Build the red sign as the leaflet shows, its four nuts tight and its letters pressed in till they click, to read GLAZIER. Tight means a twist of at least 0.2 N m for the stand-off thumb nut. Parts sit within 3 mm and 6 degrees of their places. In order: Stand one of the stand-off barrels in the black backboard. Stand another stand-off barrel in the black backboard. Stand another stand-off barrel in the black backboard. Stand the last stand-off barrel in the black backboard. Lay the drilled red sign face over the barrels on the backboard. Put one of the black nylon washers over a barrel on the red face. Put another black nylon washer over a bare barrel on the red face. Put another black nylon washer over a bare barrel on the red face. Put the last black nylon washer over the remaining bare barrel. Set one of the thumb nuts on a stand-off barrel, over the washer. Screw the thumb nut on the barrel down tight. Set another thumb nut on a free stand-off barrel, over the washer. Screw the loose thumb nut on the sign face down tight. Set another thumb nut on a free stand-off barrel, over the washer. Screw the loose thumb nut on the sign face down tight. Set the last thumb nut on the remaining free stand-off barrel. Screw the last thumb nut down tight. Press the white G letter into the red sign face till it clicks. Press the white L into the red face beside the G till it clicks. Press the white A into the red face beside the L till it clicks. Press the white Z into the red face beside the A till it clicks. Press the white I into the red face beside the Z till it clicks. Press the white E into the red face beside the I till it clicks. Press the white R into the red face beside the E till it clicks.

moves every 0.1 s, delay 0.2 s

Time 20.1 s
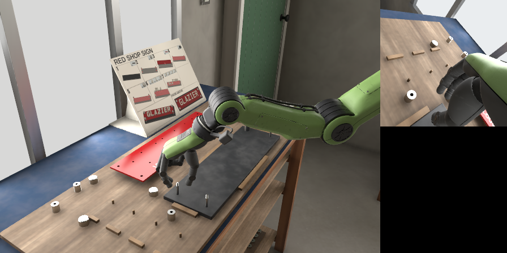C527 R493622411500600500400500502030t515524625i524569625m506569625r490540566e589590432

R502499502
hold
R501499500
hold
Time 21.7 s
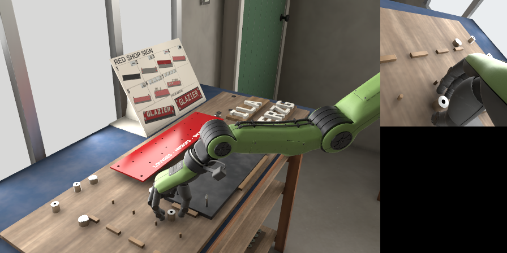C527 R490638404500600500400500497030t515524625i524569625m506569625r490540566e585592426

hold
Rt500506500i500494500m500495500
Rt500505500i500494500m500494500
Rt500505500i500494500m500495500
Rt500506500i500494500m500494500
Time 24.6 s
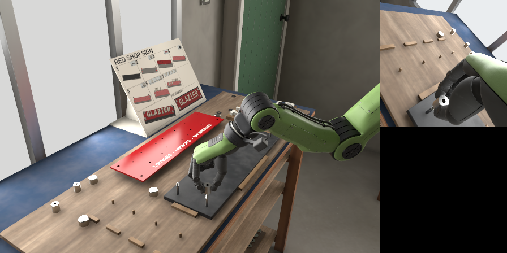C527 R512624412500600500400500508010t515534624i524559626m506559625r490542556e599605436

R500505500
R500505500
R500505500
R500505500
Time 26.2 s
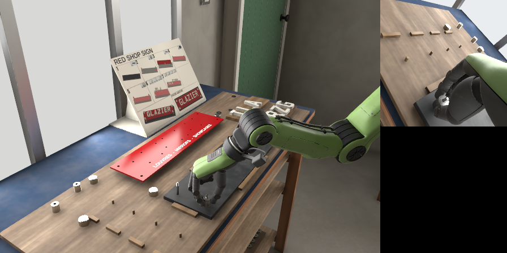C527 R512634412500600500400500505010t515534624i524559626m506559625r490542556e602607437

hold
hold
Rt501506498i499496499m500498499
Rt499500500i500499500m500499500
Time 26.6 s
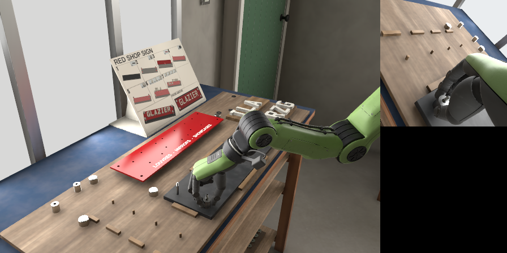C527 R512635412500600500400500505010t515534624i524559626m506559625r490542556e603607437

Rt500498500i500501500m500502500
Rt500497500i500503500m500503500
Rt500497500i500504500m500504500
Rt500493500i500508500m500508500r500499502
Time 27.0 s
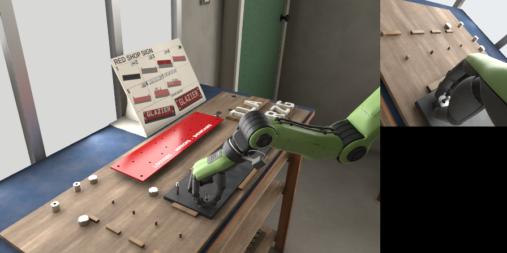C527 R512635412500600500400500505013t514532625i524560626m506560625r490542556e603607437

Rt501493500i500508500m500507500r500499505
Rt501495500i500505500m500505500r500498508
hold
Rr500499505
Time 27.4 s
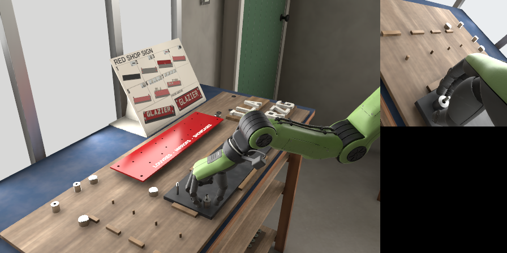C527 R512635412500600500400500505028t515525625i524569626m506568625r490541559e603607437

hold
hold
R500496499
R500490499
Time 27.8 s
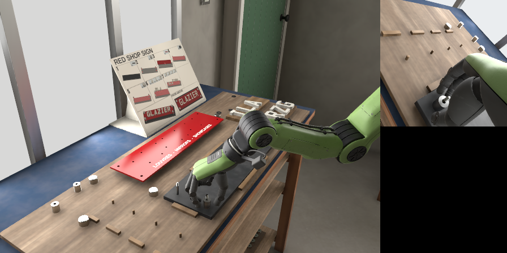C527 R512635412500600500400500505030t515524625i524569626m506569625r490540566e603607437

R498479500500501500500
R493468501500503500500
R482471503500503500500
R467484505500502500500
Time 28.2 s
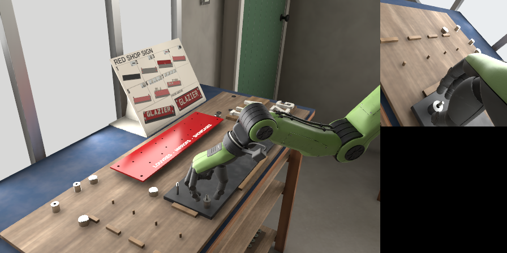C527 R511628412500600500400500507030t515524625i524569626m506569625r490540566e601606437

R468495504500502499500
R484498502
hold
hold
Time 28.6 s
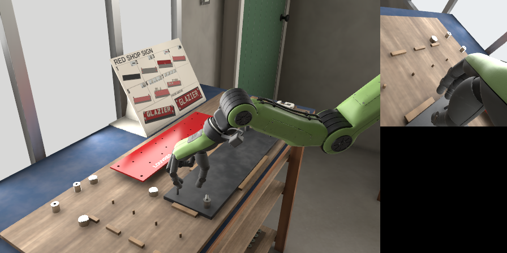C527 R500622413501600500401501510030t515524625i524569626m506569625r490540566e590597434

hold
B502500499
B510500498
B521500495
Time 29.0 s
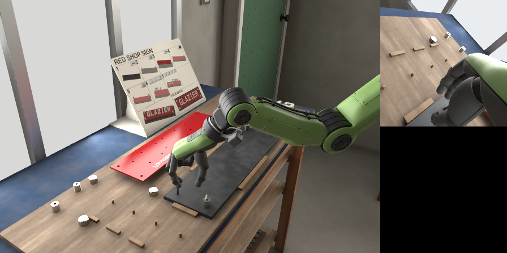C527 R500622413500600500401500510030t515524625i524569626m506569625r490540566e590597434

B531500492
B540500489
B549499487
B556499486
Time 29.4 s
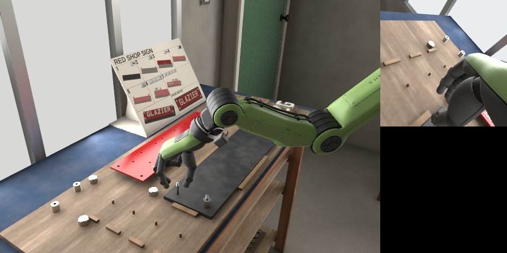C527 R491622412500600500401500512030t515524625i524569626m506569625r490540566e583597432

B561499486
B564499486
B565499485
B565499485
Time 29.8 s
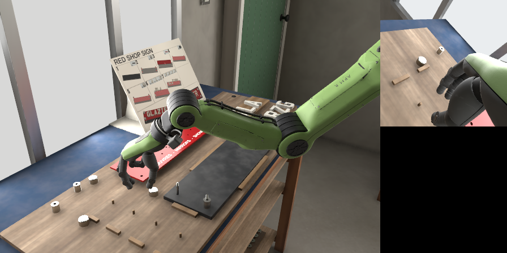C527 R464622412500600500401500517030t515524625i524569626m506569625r490540566e556597426

B563499485
B560499486
B554499488
B547499489
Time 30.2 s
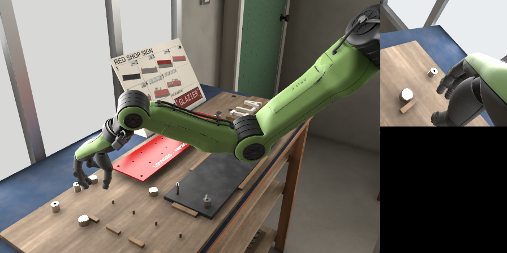C527 R439622412501600500402501521030t515524625i524569626m506569625r490540566e531597422

B538500492
B529500494
B519500496
hold
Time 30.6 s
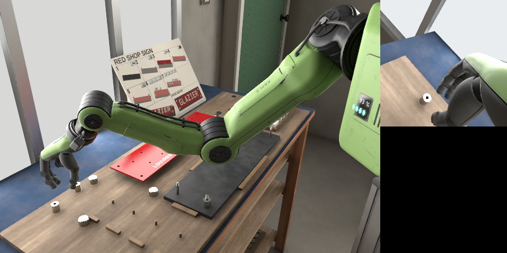C527 R423622412501600500403501524030t515524625i524569626m506569625r490540566e515597420

hold
hold
hold
hold
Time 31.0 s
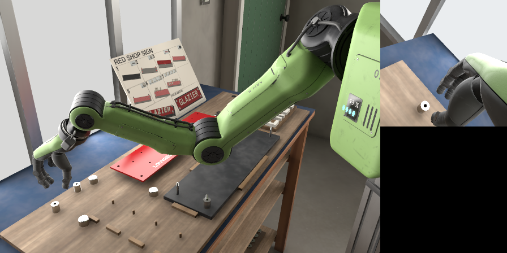C527 R421622412500600500403500524030t515524625i524569626m506569625r490540566e513597420

hold
hold
hold
R494517497500498500500
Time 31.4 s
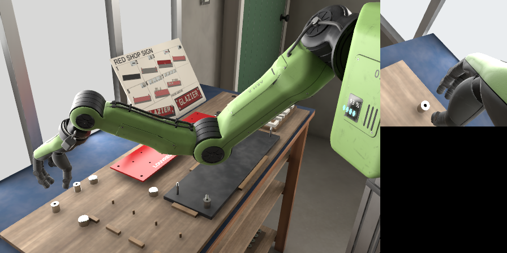C527 R421622412500600500403500524030t515524625i524569626m506569625r490540566e513597420

R487535495500496500500
R490539496500497500500
R497532499500498501500
R501518500
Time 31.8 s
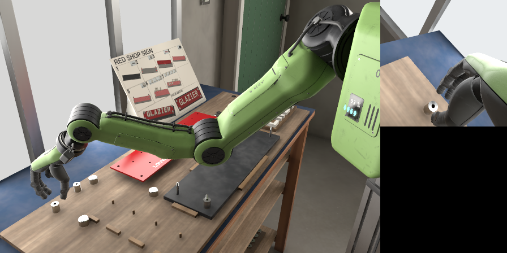C527 R418631411501600500402501521030t515524625i524569626m506569625r490540566e513597419

R501505500
hold
hold
Rt500505500i500494500m500496500
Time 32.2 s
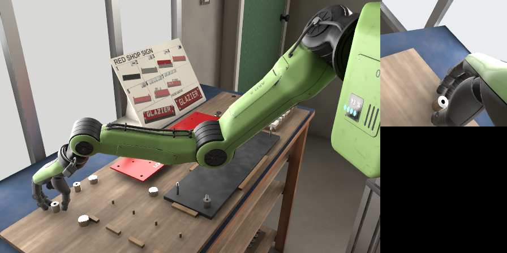C527 R418638411500600500402500520030t515524625i524569626m506569625r490540566e514598418

Rt500506500i500493500m500495500
Rt500506500i500493500m500495500
Rt500505500i500493500m500495500
Rt500505500i500493500m500495500
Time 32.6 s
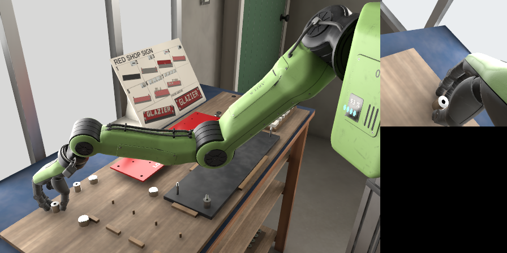C527 R418638411500600500402500520021t515529625i524564626m506565625r490540566e514599418

Rt500505500i500492499m500495500
Rt500500499i499498499m500495500
Rm500495500
R500500500t501507498i499495498m500499499
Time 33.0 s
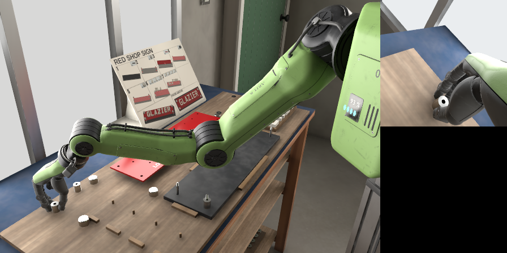C527 R418638411500600500402500520013t514531625i525558627m506560626r490540566e514599418

Rt501512497i499493498m500499498r500501499
Rt501514497i499493498m500499498r500500497
R500497500t501512497m500497498
R500481500500501500500t502510498i498492498m500496498r500500497
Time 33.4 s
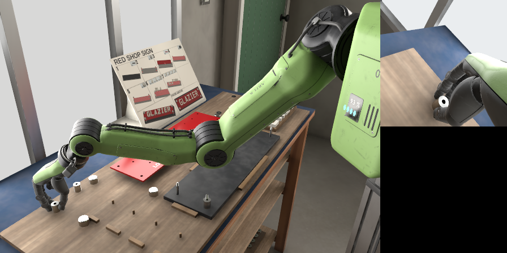C527 R418638411500600500402500520011t514532624i525558626m506559625r490540564e514599418

R502465499m500495498r500500497
R515462494
R530469488500499500500t503512497r500500497
R542483483500497499500t504513496
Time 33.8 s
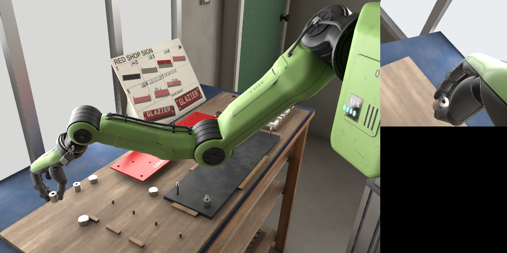C527 R420626410500600500402500521011t513532625i524557626m506559625r490540561e514598419

R549494480500494499500t504514496i498492497m500495498r500501497
R551500479500492499500
R552501478500491499500i498491497r500501498
R552502478500490499500m499494498r500501499
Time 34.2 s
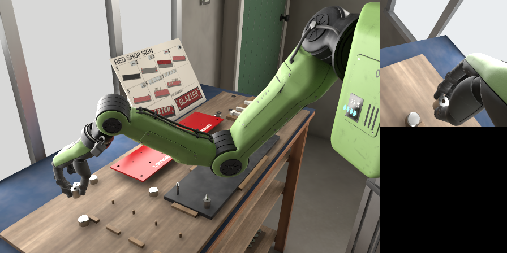C527 R438621403499600500401499514010t514533625i524557626m506559625r490541558e523605419

R552502478500489499500
R551501478500488499500
R552501478500487499500m500495498r500501499
R552501477500486499500
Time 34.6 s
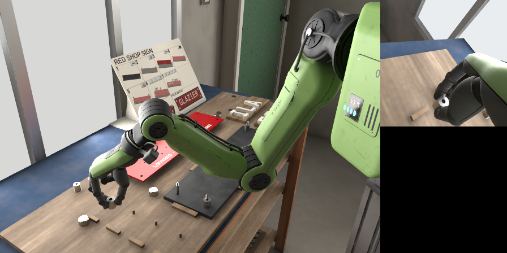C527 R460622394499600500400499499010t514533624i525557626m506558625r490542556e539614416

R549501479500486499500
R530501486500491499500
R510501494
hold
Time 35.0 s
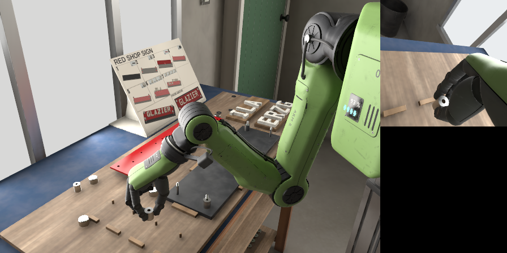C527 R482622386500600500402500479010t514533625i525557626m506558625r490543555e558620408

hold
hold
R501499499500500500500
B500500496
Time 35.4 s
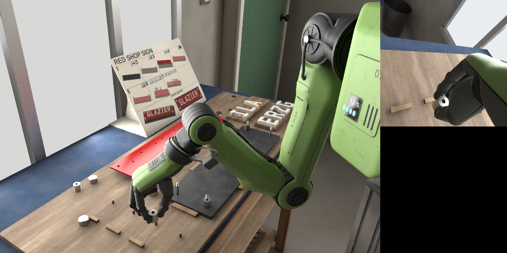C527 R482622385500600500402500478010t514533625i525557626m506558625r490543555e559620408

Rt505514496 B500500483
B500500466
R500500501 B500500451
B500500441
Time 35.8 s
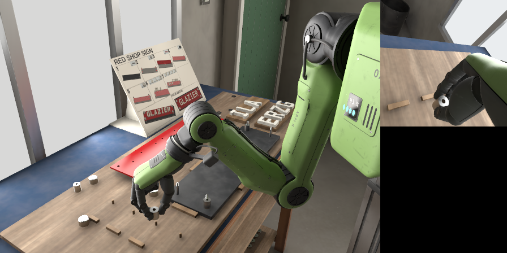C527 R482622389500600500402500481010t514533625i525557626m506558625r490543555e559620408

R501500501 B500500435
B500500436
B500500443
B500500454
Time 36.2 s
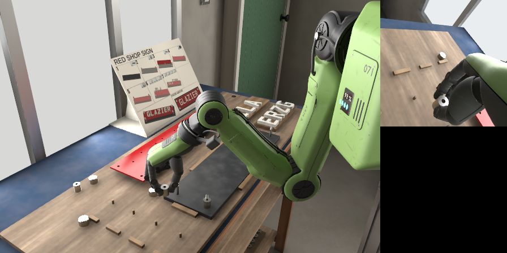C527 R488622413500600500400500502010t515533625i525557626m506558625r490543555e568620416

B500500469
R499500499 B500500487
hold
hold
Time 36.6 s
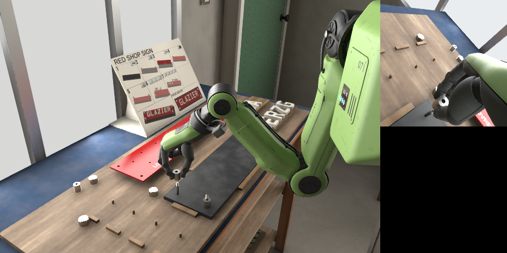C527 R493622423500600500401500512010t515533625i525557626m506558625r490543555e573620419

hold
hold
hold
R500501500
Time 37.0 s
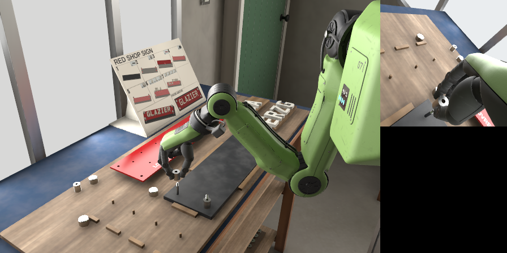C527 R493622423500600500401500512010t515533625i525557626m506558625r490543555e573620419

R500503500
R501505501500501500500
R501505502
R501505501
R501506501
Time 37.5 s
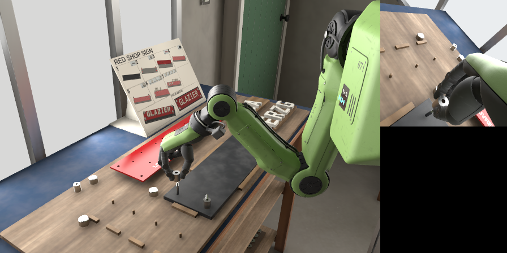C527 R493623423500600500401500512010t515533625i525557626m506558625r490543555e574620419

R501506500
R501505500
R500505500t503513496i497490496m500496498
R500505500
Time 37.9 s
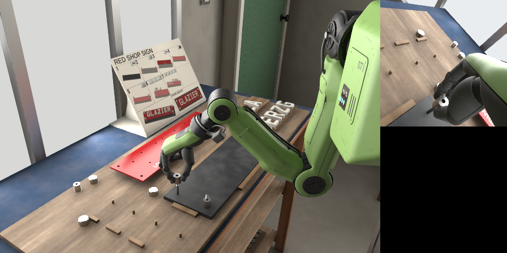C527 R493626423500600500401500513010t515533625i525557626m506558625r490543555e576620419

R500505500
R500506500
R500506500
R500505500
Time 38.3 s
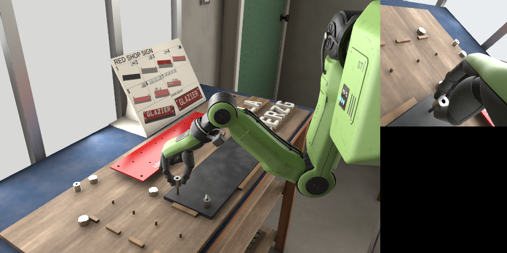C527 R493628424500600500401500513010t514533625i524557626m506558625r490543555e578620419

R500505500
R500505500
R500505500
R500506500
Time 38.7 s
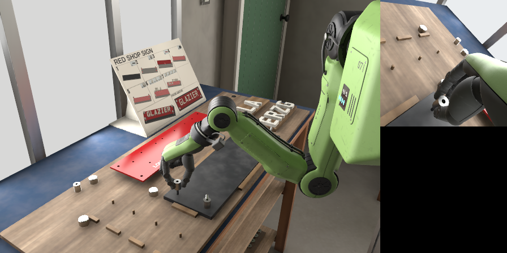C527 R493630424500600500401500513010t514533625i524557626m506558625r490543555e579620419

R500506500
R500505500
R500505500500500501500
R500506500
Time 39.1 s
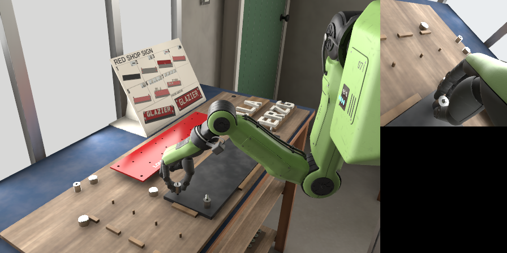C527 R493633424500600500401500513010t514533625i524557626m506558625r490543555e581620419

R500504500
hold
hold
Rt502507498i499495498m500498499
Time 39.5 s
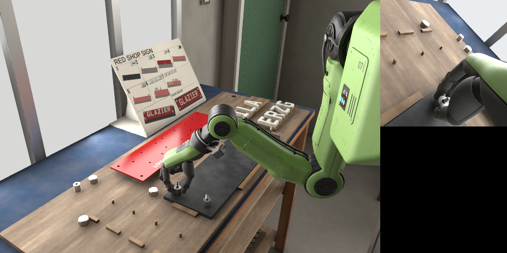C527 R493635424499600500401499513010t514533625i524557626m506558625r490543555e582620419

Rt500501500i500499500m500499500
Rt500499500i500501500m500501500
Rt500498500i500503500m500503500
Rt500497500i500504500m500504500
Rt501493500i500510500m500508500r500499502
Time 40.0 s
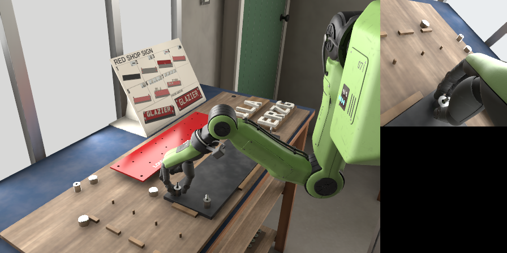C527 R493635424499600500401499513012t514531625i525558626m506559625r490543555e582620419

Ri499510499m500508500r500499505
Rr500499506
Rr500499505
Rr500499505
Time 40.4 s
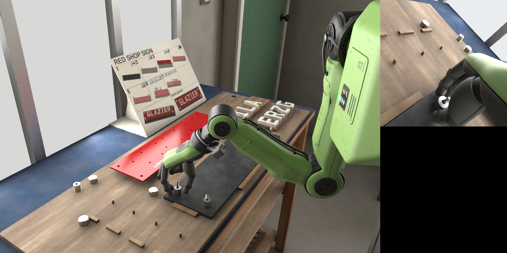C527 R493635424499600500401499513028t515525625i524568626m506567625r490542559e582620419

Ri500499500r500499504
Ri500499500
hold
Rr500500501
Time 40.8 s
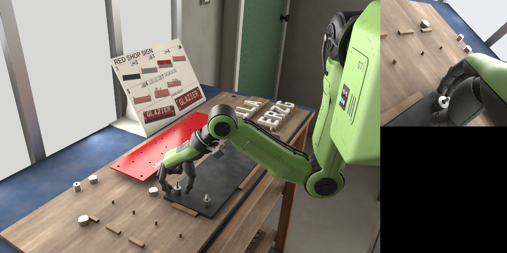C527 R493635424499600500401499513031t515524625i524570625m506569625r490541564e582620419

hold
R500497500
R500488500
R496478500
R486468501
R473470503
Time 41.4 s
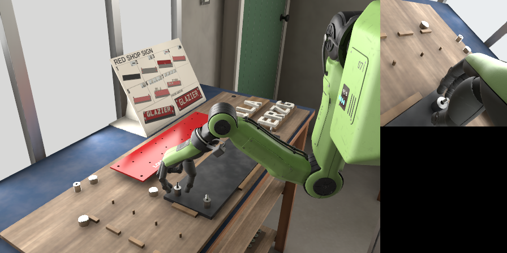C527 R493631424499600500401499513030t515524625i524569625m506569625r490540566e579620419

R458484504
R450496505
R449500505
R449500506500501500500
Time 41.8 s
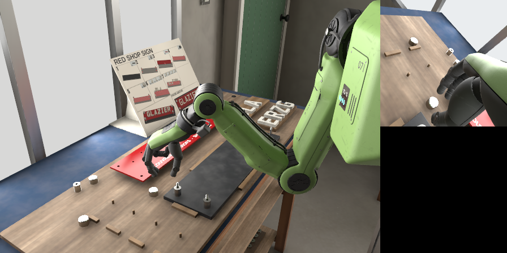C527 R482622425500600500401500513030t515524625i524569625m506569625r490540566e564618420

R449500506
R448500505500500501500
R448500505
R449500506
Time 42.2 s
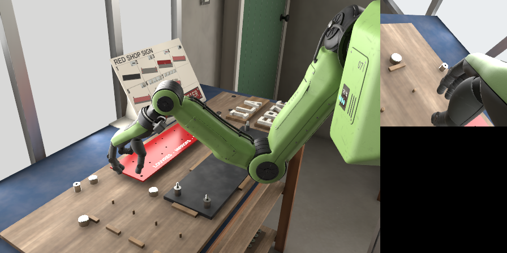C527 R459622428501600500401501513030t515524625i524569625m506569625r490540566e545611422

R449501506
R453507505
R463518504
R476522503
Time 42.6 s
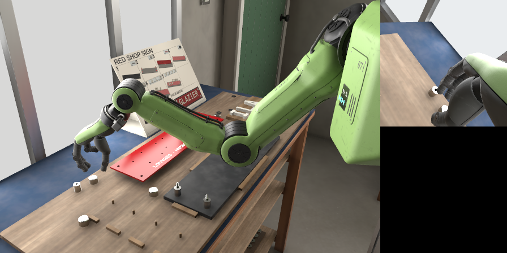C527 R434622430501600500401501513030t515524625i524569625m506569625r490540566e525596424

R490513502500500501500
R498504501
R501501500
hold
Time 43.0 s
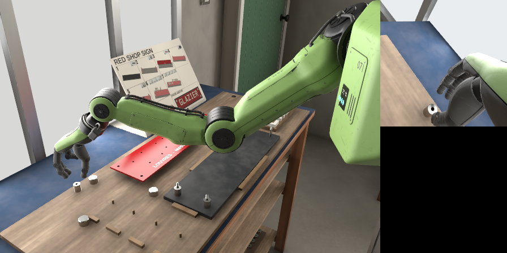C527 R425628431500600500401500513030t515524625i524569625m506569625r490540566e521592424

R500506500
R500517501
R501523501
R501520500
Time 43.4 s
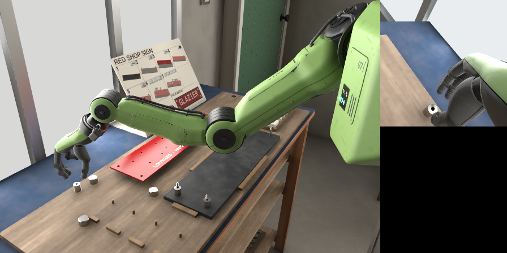C527 R425629431500600500401500513030t515524625i524569625m506569625r490540566e522592424

R500513500
R500506500
hold
R500500500
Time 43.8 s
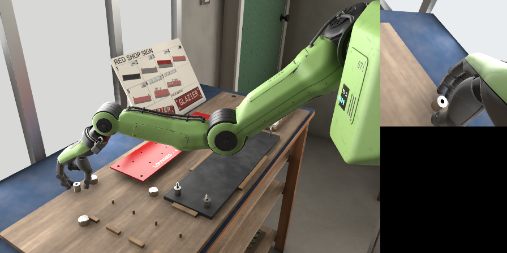C527 R425638431500600500401500513030t515524625i524569625m506569625r490540566e523593424

hold
Rt500507499i500496500m500496500
hold
Rt500506500i500496500m500495500
Rt500504500i500496500m500495500
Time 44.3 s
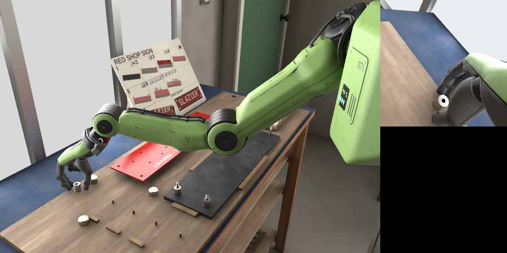C527 R425638432500600500401500513025t515527624i524567625m506567625r490540566e523593424

Rt500503500i500496500m500495500
Rt500504500i500495500m500495500
Rt500504500i500495500m500495500
Rt500499500i500499500m500495500
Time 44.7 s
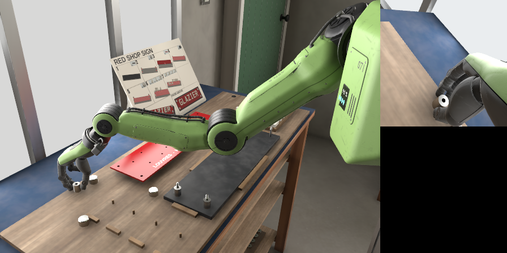C527 R425638432500600500401500513014t515532624i524562625m506560625r490540566e523593424

Rt501503499i500499499m500499499
Rt501508498i499497499m500499499r500500498
Rt501510497r500500497
Ri499496499m500498499
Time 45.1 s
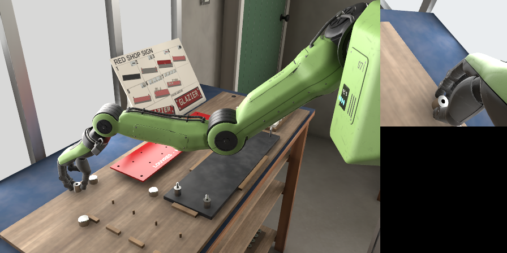C527 R425638432500600500401500513012t515533624i524561625m506559625r490540566e523593424

Ri499495498m500496498r500500497
R500493500i499494498m500495498r500500497
R500477500t501508498
R505465501r500500497
